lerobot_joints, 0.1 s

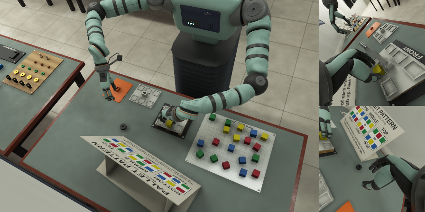R joints 63 75 -49 104 95 -64 45, 561 -250 148, -5 14 -99, 94 34 0, 38, tips 13 14 104, 18 65 105, 3 64 105. L joints 70 34 -54 74 115 -76 -24, 553 23 60, -2 -3 -100, -3 100 -3, 30, tips 13 -19 104, 18 -62 106, 4 -62 105. Torso joints 205. Base. Camera 1024 313 1008, -46 -32 -83, -43 89 -11
{"right_j1.pos": 62.5, "right_j2.pos": 74.7, "right_j3.pos": -48.8, "right_j4.pos": 104.2, "right_j5.pos": 94.7, "right_j6.pos": -63.8, "right_j7.pos": 45.4, "right_grip.pos": 47, "right_thumb_x.pos": 12.9, "right_thumb_y.pos": 13.8, "right_thumb_z.pos": 104.1, "right_index_x.pos": 17.9, "right_index_y.pos": 64.7, "right_index_z.pos": 105.4, "right_middle_x.pos": 3.2, "right_middle_y.pos": 64.5, "right_middle_z.pos": 105.5, "left_j1.pos": 70.5, "left_j2.pos": 33.7, "left_j3.pos": -53.5, "left_j4.pos": 73.9, "left_j5.pos": 114.9, "left_j6.pos": -76.2, "left_j7.pos": -24.5, "left_grip.pos": 37, "left_thumb_x.pos": 12.9, "left_thumb_y.pos": -19.0, "left_thumb_z.pos": 104.2, "left_index_x.pos": 18.1, "left_index_y.pos": -61.6, "left_index_z.pos": 105.8, "left_middle_x.pos": 3.5, "left_middle_y.pos": -61.8, "left_middle_z.pos": 105.2, "t1.pos": 204.6, "forward.pos": 0.0, "left.pos": 0.0, "turn_left.pos": 0.0}

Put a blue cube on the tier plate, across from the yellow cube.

{"right_j1.pos": 62.5, "right_j2.pos": 74.7, "right_j3.pos": -48.9, "right_j4.pos": 104.2, "right_j5.pos": 94.7, "right_j6.pos": -63.8, "right_j7.pos": 45.5, "right_grip.pos": 48, "right_thumb_x.pos": 13.0, "right_thumb_y.pos": 13.8, "right_thumb_z.pos": 104.1, "right_index_x.pos": 17.9, "right_index_y.pos": 64.7, "right_index_z.pos": 105.3, "right_middle_x.pos": 3.3, "right_middle_y.pos": 64.5, "right_middle_z.pos": 105.4, "left_j1.pos": 71.1, "left_j2.pos": 37.4, "left_j3.pos": -52.6, "left_j4.pos": 78.3, "left_j5.pos": 115.5, "left_j6.pos": -77.0, "left_j7.pos": -22.0, "left_grip.pos": 47, "left_thumb_x.pos": 13.0, "left_thumb_y.pos": -15.2, "left_thumb_z.pos": 104.2, "left_index_x.pos": 18.1, "left_index_y.pos": -64.5, "left_index_z.pos": 105.8, "left_middle_x.pos": 3.6, "left_middle_y.pos": -64.6, "left_middle_z.pos": 105.1, "t1.pos": 204.7, "forward.pos": 0.0, "left.pos": 0.1, "turn_left.pos": 0.0}
